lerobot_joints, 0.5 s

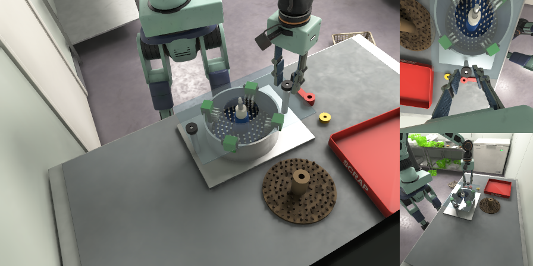R joints -5 36 38 97 -26 56 -79, 460 275 991, 0 0 -100, -75 -66 0, 38. Torso joints 393. Base. Camera 1020 76 1578, -60 -5 -80, 11 98 -14
{"j1.pos": -4.7, "j2.pos": 36.3, "j3.pos": 38.0, "j4.pos": 97.0, "j5.pos": -25.8, "j6.pos": 56.0, "j7.pos": -78.9, "grip.pos": 28, "t1.pos": 393.1, "forward.pos": 0.0, "left.pos": 0.0, "turn_left.pos": 0.0}

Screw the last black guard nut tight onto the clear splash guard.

{"j1.pos": 1.0, "j2.pos": 39.6, "j3.pos": 47.2, "j4.pos": 97.0, "j5.pos": -33.2, "j6.pos": 58.7, "j7.pos": -116.6, "grip.pos": 14, "t1.pos": 393.1, "forward.pos": 0.0, "left.pos": -0.1, "turn_left.pos": 0.0}
